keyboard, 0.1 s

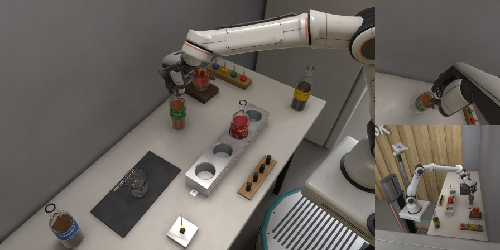R -60 732 823, 0 100 0, -47 0 88, 18, tips 21 46 176, 34 85 178, 9 85 177, -14 57 92, -30 56 83. Base. Camera 916, -2 74 67, 100 3 0

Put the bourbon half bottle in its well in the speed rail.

> r3 x15 thumb 0 2 -1 index 0 -2 -1 middle 0 -1 0 ring 0 0 -2 little 0 1 -2
